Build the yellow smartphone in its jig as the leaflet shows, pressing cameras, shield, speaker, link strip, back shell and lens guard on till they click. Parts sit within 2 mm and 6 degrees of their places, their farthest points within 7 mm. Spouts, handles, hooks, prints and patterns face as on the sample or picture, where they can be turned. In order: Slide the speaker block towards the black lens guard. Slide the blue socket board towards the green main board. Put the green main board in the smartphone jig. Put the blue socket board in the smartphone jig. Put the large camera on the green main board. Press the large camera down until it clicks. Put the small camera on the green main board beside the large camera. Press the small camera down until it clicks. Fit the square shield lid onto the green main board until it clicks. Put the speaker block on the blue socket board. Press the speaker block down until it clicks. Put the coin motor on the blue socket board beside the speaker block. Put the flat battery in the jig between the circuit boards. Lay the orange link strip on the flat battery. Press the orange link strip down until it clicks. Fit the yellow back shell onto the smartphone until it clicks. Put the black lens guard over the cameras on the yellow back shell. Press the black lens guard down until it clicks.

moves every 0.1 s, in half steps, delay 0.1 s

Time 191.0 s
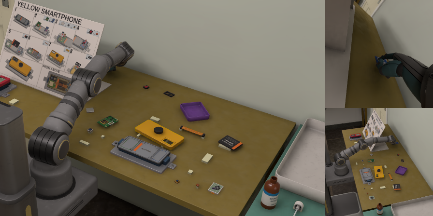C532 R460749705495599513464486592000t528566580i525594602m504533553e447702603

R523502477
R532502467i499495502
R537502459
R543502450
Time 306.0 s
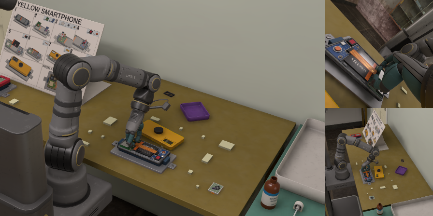C532 R490742571500600500451500413006t516525591i516549592m505538553e446663550

hold
Rt499505498i500495498
Rt500502499i500498499
R502498500t500499500i500501500
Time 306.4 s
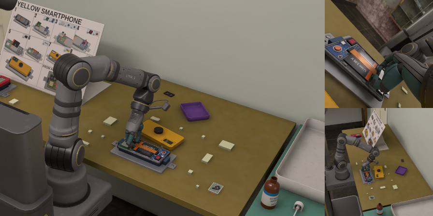C532 R490742571500600500451500413006t516525591i515549592m505538553e446663550

Rt500498500
Rt500497500i500503500
Ri500505500m500499503
Rt499500500i499504500m500500505
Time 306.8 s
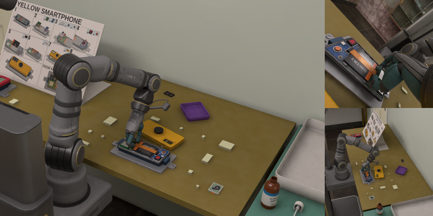C532 R490742571500600500451500413010t516522591i515552592m505537553e446663550

Rm500500505
R500494500t499502500m500500505
R502490500m500500504
R511488492496500503500m500499504
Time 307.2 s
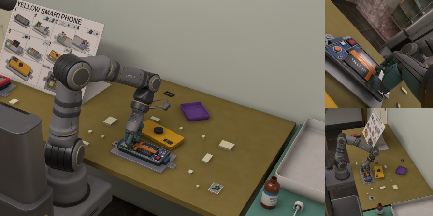C532 R490741571500600500451500413009t515524591i515554592m506537560e446663549

R522492481493500505500
R537496465485500510500m500500501
R546500455481500511500
R539504464483500508500
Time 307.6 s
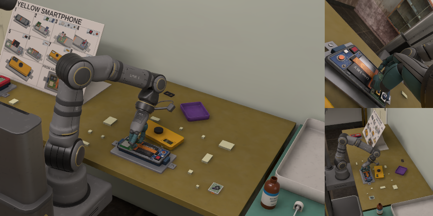C532 R495740566495600492451491413009t515524591i515554592m506536562e448665554

R522506481
R507512493496500503500
R502516500
R500514500
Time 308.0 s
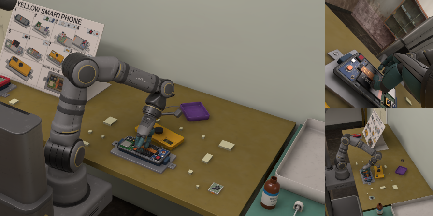C532 R498742563493599488451486414008t514525590i515554592m506537562e450666558

hold
hold
R503488510502488502500t500496502i500503500
R509472521504472501500t499489502i499509500
R516466540506448503500t499485501i499512499
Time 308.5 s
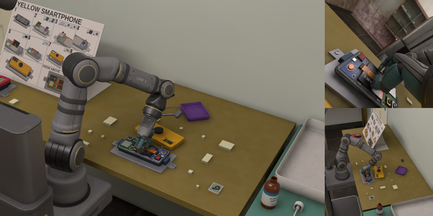C532 R498741564493599489454487412011t514523590i514556592m506537562e450665557

R522476556508430503500t499490500
R527488565510418503500t499496500
R528494569512414502500
R527496567512414502500
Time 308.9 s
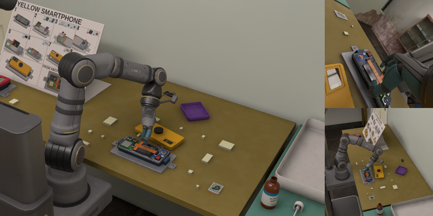C532 R502737574496600492497492400027t513512591i513567591m506537562e447665555

R527500567510414501500
R527502567510414499500
R527504565510416499500
R524508557510426499500
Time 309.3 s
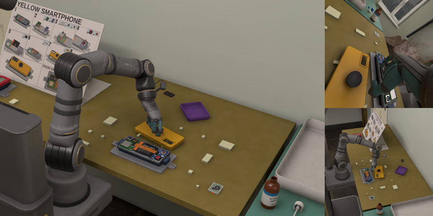C532 R507737586498600497550498413027t513512591i513567591m506537562e445664553

R519512548508438497500
R512510529506462497500
R506506513
hold
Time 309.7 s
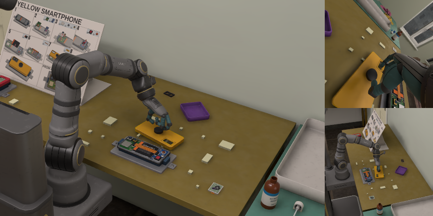C532 R510739594500600500576500436027t513512591i513567591m506537562e444663551

R502500500500500500500
hold
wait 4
R500506500
R500514500
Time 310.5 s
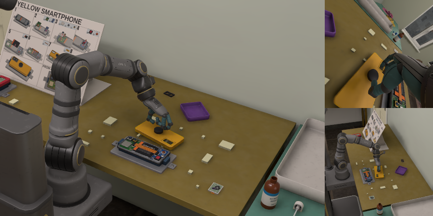C532 R511739594500600500577500436027t513512591i513567591m506537562e444663551

R500524500
R502530500
R502524500
hold
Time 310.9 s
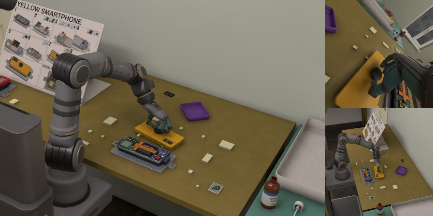C532 R511744594500600500577500436027t513512591i513567591m506537562e445664553

R500504500
hold
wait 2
Rt501503499i500498500
Rt501506500i500495501
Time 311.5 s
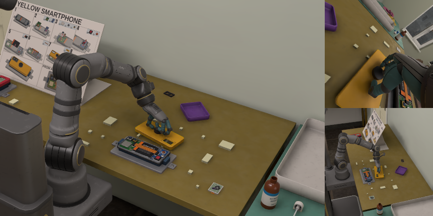C532 R511744594500600500577500436027t513512591i513567591m506537562e445664553

Rt501505500
Ri500495500
Ri501495500
Ri501495500
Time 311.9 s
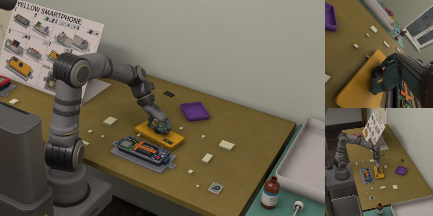C532 R511744594500600500577500436019t514517591i514561592m506537562e445664553

Rt499497500i500499500
Rt500500499i500498499
Rt500504498i500497498m500500497
Ri501496498
Rt500505499i501494498
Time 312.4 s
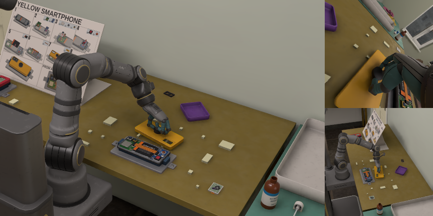C532 R511744594500600500577500436018t514517590i514558591m506537560e445664553

Rm500500497
Rt500504499
Rm500500497
Rm500500497
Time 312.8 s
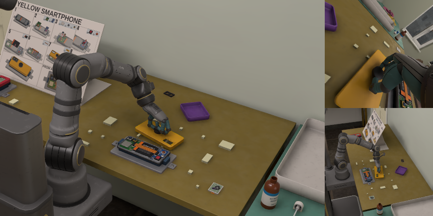C532 R511744594500600500577500436017t514518590i514558591m506537557e445664553

hold
hold
R502498500m500501498
R502496500
R502494500
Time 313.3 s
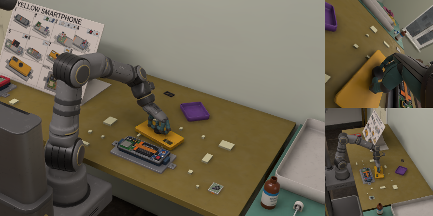C532 R511744594500600500577500436017t514519590i514559591m506537554e445664553

R500492500
R500488502
R500482502
R502472500
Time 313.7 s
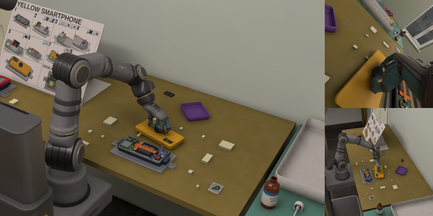C532 R511742594500600500577500436017t514519590i514559591m506538553e445664552

R502462500500496500500
R508462499500476500500
R516470498500454500500
R522482495498434500500
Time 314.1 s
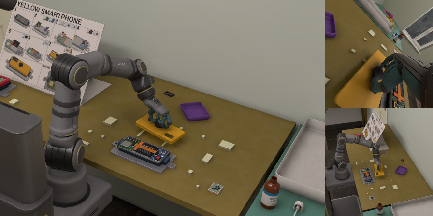C532 R511736594500600500582501443017t514519590i514559591m506538553e444663547

R521490493500422500500
R519494491500416500500
R517496490500416500500
R513496490500416498500
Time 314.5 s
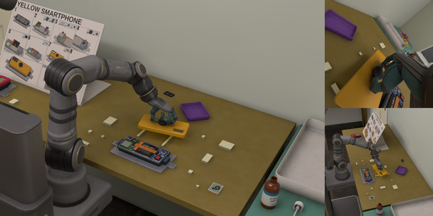C532 R515734593499600500599501488017t514519590i514559591m506538553e441662535

R511496488502416500500e500510429
R508496485502416500500e512516424
R506496483500416500500e525522420
R501498482500416498500e540532412
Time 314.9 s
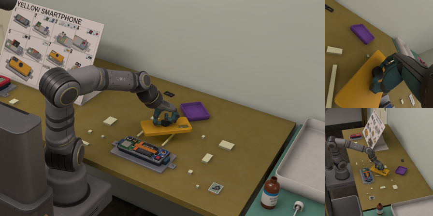C532 R517734591500600501592500540017t514519590i514559591m506538553e443665521

R497498480500416500500e557546403
R495500478498416500500e571564399
R493502477498416500500
R489502477500416500500
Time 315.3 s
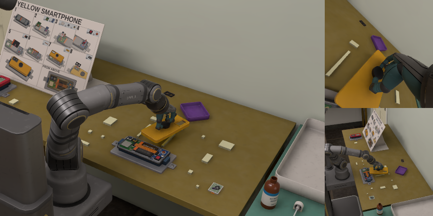C532 R516733587500600500559500581017t514519590i514559591m506538553e454675503

R485502476500416500500
R482500472500416500500
R480500471500416500500
R478500469500416500500
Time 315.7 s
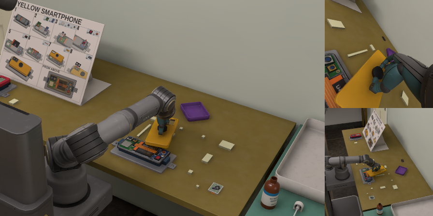C532 R513734582500600501510500600017t514519590i514559591m506538553e467691493

R474500469498416498500e555562492
R469500468498416498500
R467502464498416500500e538532509
R463502463498416500500e524512513
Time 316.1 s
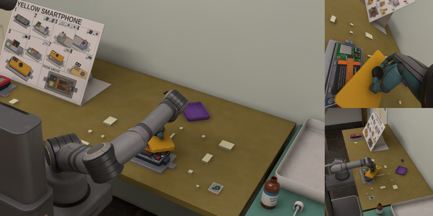C532 R508734576500600500457500590017t514519590i514559591m506538553e476701493

R463502463500418500500e514494516
R463504467500426500500e508488513
R470506472498440500500e505492509
R479504483498464500500
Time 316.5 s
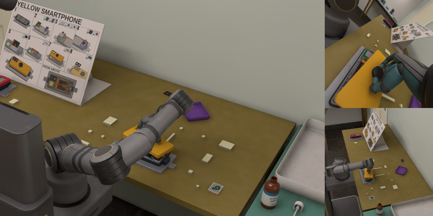C532 R501735569500600501419499559017t514519590i514559591m506538553e478700495

hold
hold
hold
hold
hold
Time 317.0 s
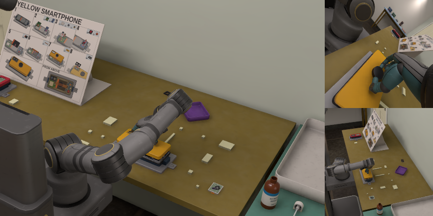C532 R499736568499600500413499550017t514519590i514559591m506538553e478700495

hold
R500508500500498500500e498494500
R502516500e496490503
R502518502500498498500e494486503
R500514502e494488503
R500510502e496492503
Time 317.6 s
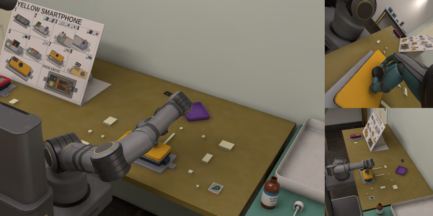C532 R499738568500600500413500549017t514519590i514559591m506538553e477698495

R500510500e498498500
R500510502
R500508502
R500506502
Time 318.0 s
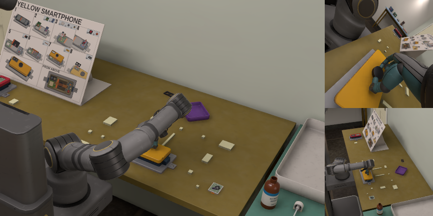C532 R499740568500600500413500549017t514519590i514558591m506538553e477698495

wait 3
Rt500507498i502489496m500500501
Rt500513496i503484493
R500508500t500515495i503483492
R502512500t501516495i503483493m500500499
R502512500
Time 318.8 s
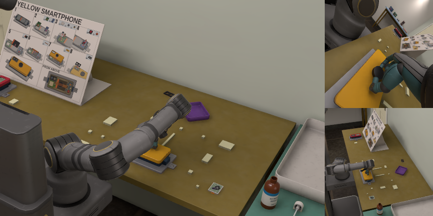C532 R499740568500600500413500549016t513519590i514557590m506538554e477698495

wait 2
R500514500
R500518500
R500522502
R502526502
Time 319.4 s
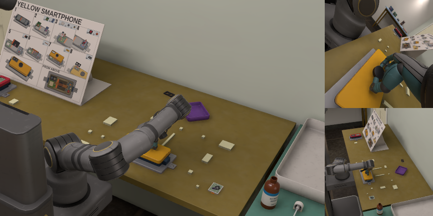C532 R499741567501600500413500549016t513520589i515558590m506538553e477698495

hold
hold
hold
R500510500t501508498i501491498
R500500500t500500501i500499500
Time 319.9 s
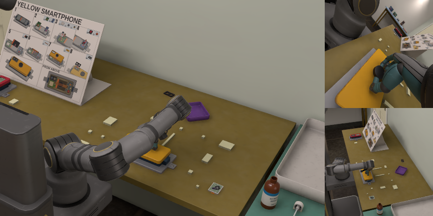C532 R499741567500600500413500549016t513520589i515558589m506538553e477699495

R500500500t500499500i500500501
Rt500498500i500501500
R500502502t499497500
Ri500501500
Rt499498500
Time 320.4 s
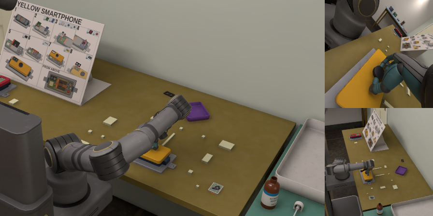C532 R499741567500600500413500549020t513516589i515560590m506538553e477698495

hold
Rt500500499
R501488504500502500500t501501500
R504464512500506500500
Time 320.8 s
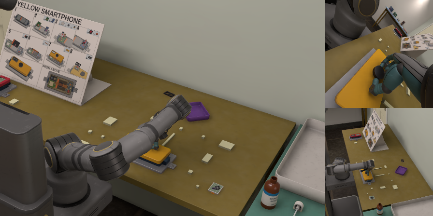C532 R499741568500600500413500549021t513516589i515561590m506538553e477698495

R509454539500518500500t501500500
R517464580498538500500t500499501i499502501m500499504
R524482614498554500500m500500505
R528494629500562500500t500499501i499502501m500500505
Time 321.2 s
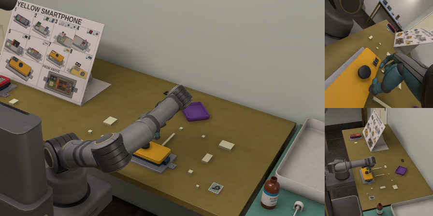C532 R502734579500600499424501565021t513516590i515562591m506537556e479693502

R530496631502566500500m500500505
R530498631502566500500i499501500m500499504
R528498631502566498500i499501500m500499503
R529498633502566498500m500500502
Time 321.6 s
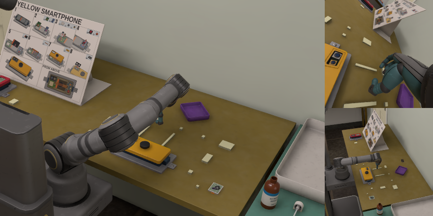C532 R507734603500600499456501590022t513515590i514563591m506536561e482685514

R529500633502566498500
R531502633500566498500
R530502631500566498500
R530504631502566498500
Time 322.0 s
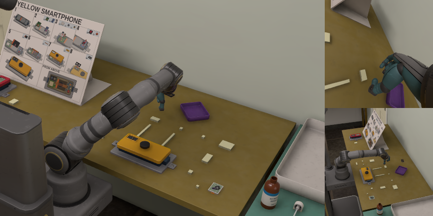C532 R512734627499600497496502600022t513515590i513564591m506537562e481678533

R530506631502564498500
R530510631501564496500
R528514631501564496500e495526624
R526522632501564496500e503550623
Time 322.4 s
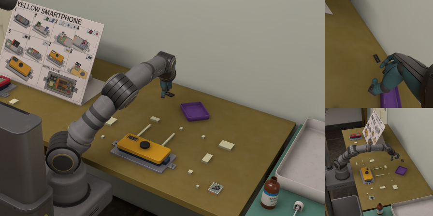C532 R517735651499600498536502593022t513515590i513564591m506537562e479679555

R524532618501558496500e510568614
R521544596501548496500e508572598
R515540563501534496500e503558566
R510526531
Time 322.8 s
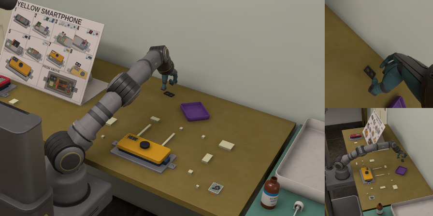C532 R521742669500600498562502578022t513515590i513564591m506537562e481691574

hold
R502502500
hold
hold
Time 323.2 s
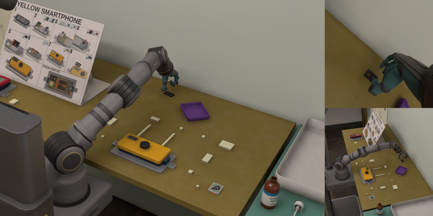C532 R522743670501600499565501576022t513515590i513564591m506537562e481692575

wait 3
R500518498502500502500t500501500i500499500
R500532498t500506499i501493498m500500499e515512492
R500536498502498502500t500501500i500498500m499500500e519516491
R500526500t501507499i501493499m500500499e515514494
